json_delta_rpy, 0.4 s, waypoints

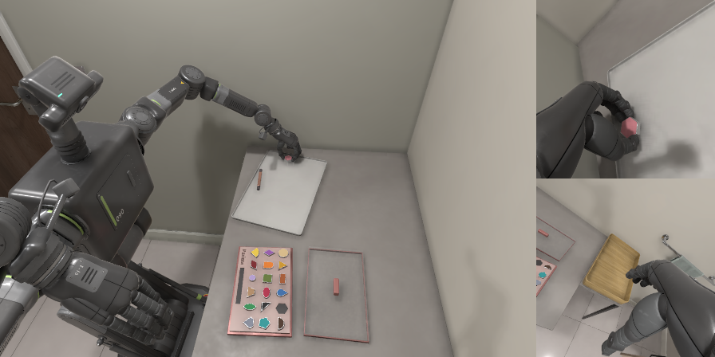R 312 -338 499, 0 0 -100, 100 0 0, 96, tips 15 -12 123, 21 106 124, 4 106 125, -13 107 122, -28 104 102. L 414 589 25, 0 -1 -100, -100 -2 0, 26, tips 15 -25 124, 24 -66 125, 6 -66 125, -10 -41 63, -21 -39 57. Base. Camera 590 -538 1019, -17 70 -70, 98 19 -4

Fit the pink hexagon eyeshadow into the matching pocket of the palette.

{"right": {"position": {"x": -0.4, "y": 0.0, "z": 0.1}}, "left": {"position": {"x": 5.9, "y": -45.7, "z": 36.0}, "rotation": {"roll": 0.1, "pitch": 0.1, "yaw": -2.2}, "grip": 0.12, "thumb": {"thumb_x": 1.3, "thumb_y": -8.6, "thumb_z": -1.9}, "index": {"index_x": -0.6, "index_y": 4.3, "index_z": -1.1}, "middle": {"middle_x": -0.2, "middle_y": 4.2, "middle_z": -1.2}, "ring": {"ring_x": 0.1, "ring_y": 0.0, "ring_z": -4.8}, "little": {"little_x": 0.1, "little_y": -0.8, "little_z": -3.9}}, "base": {"forward": 0.1, "left": 0.0, "turn_left": 0.0}}
